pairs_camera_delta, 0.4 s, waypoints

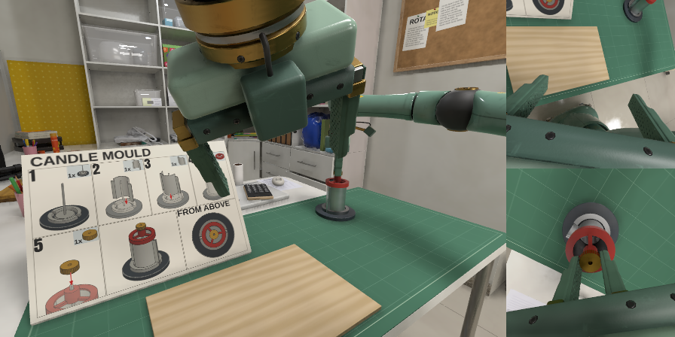R 276 9 799, 1 97 24, -25 23 -94, 26. L 25 -6 238, 22 61 77, 95 -32 -1, 110. Camera 1105, 0 -97 -24

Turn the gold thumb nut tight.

R: position x=+1 y=-1 z=+1 rotation rx=+0.4 ry=+2.3 rz=+0.4 grip=+24 | L: position x=+0 y=+0 z=+0
